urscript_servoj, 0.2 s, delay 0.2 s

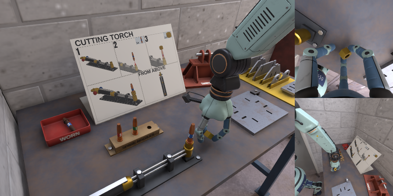R joints -10 18 124 2 30 78, 359 77 31, -3 5 -100, 33 -94 -5, 35, tips 0 -34 147, 19 11 150, -19 10 150. Torso joints 227. Base. Camera -10 422 497, 77 -28 -58, -32 -95 2
servoj([-0.1670, 0.3058, 2.1601, 0.0432, 0.5253, 1.3576])
rq_move(192)
set_thumb([0.000, -0.034, 0.147])
set_index([0.019, 0.011, 0.150])
set_middle([-0.019, 0.010, 0.150])
set_torso([0.227])
set_base([0.000, 0.000, 0.0000])

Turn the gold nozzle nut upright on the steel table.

servoj([-0.3183, 0.3244, 2.1883, -0.4993, 0.5127, 1.9866])
rq_move(199)
set_index([0.016, 0.009, 0.148])
set_middle([-0.016, 0.009, 0.149])
